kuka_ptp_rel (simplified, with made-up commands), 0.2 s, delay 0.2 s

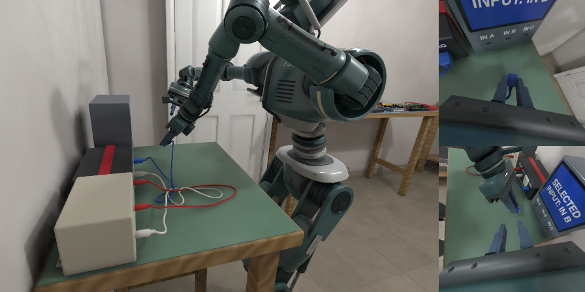R joints 76 85 -79 126 -69 44 -62, 409 -216 1039, 35 67 -66, 92 -11 37, 24. L joints 118 -7 -131 101 -120 32 101, 463 -122 963, 49 -38 -78, -55 -83 6, 19. Torso joints 418. Base. Camera 557 692 1238, -32 -89 -33, -95 32 5

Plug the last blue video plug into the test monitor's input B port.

R: PTP_REL {A1 0.87, A2 1.42, A3 0.68, A4 -1.20, A5 1.55, A6 2.30, A7 6.34}
L: PTP_REL {A1 -5.37, A2 -2.45, A3 4.12, A4 -4.85, A5 -1.09, A6 10.70, A7 1.57}
L: GRIP(0.0)
SET_torso({t1 -1.8})
